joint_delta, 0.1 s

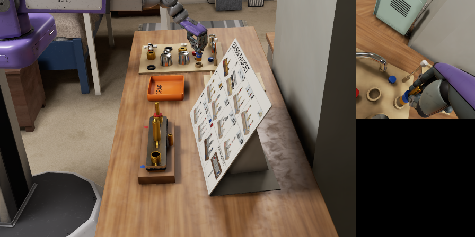R joints -22 82 101 -23 -52 41, 696 214 86, 0 0 -100, 99 -16 0, 1, tips 15 42 121, 24 63 123, 6 53 122, -8 28 67, -17 30 59. Torso joints 708. Camera 832 -1480 824, -11 84 -53, 99 11 -4

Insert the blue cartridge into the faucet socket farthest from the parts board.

R500504500501497499499t501509496i498493498m500499499r499500497l501501499
